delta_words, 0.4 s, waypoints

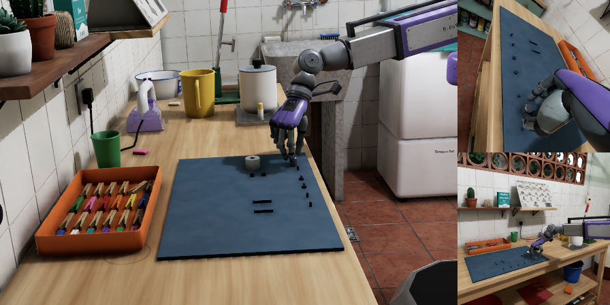R 136 470 1369, 1 100 0, -59 0 -81, 30, tips 15 25 122, 23 70 123, 6 70 123, -9 31 78, -18 32 70. Base. Camera 513, -2 32 95, 100 6 0

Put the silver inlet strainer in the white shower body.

R down 9 near 1 tipaway 0 open 1t500500500i500500500m500499500r500500500l501500500 B500500500
